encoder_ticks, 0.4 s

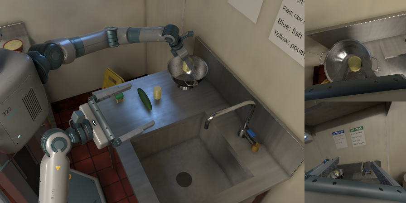R joints 67 24 -41 135 44 -65 -120, 560 67 1433, 57 82 -7, 76 -55 -35, 128. L joints 20 68 -3 93 -130 87 43, 577 727 1081, 36 31 -88, 66 -75 0, 43. Torso joints 841. Camera 788 -433 2058, -23 63 -74, 94 35 0
2813,2317,1578,3582,2544,1303,683,128,2274,2825,2014,3106,566,3041,2535,43,841

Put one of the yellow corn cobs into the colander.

2812,2318,1578,3584,2545,1303,683,128,2362,2809,1970,2955,532,3003,2477,37,841
